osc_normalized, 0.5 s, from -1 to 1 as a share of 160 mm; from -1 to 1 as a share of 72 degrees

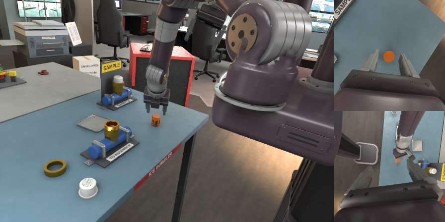R 321 -172 366, 9 46 -88, 94 25 23, 94. L 442 -119 74, 22 -46 -86, -90 -43 0, 56. Base. Camera 1 617 490, 42 -79 -44, -85 -51 11

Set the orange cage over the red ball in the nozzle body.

[0.000, 0.000, 0.000, 0.000, 0.000, 0.000, -1.00, 0.001, -0.014, -0.055, 0.000, 0.000, 0.000, -0.20, 0.000, 0.000, 0.000]
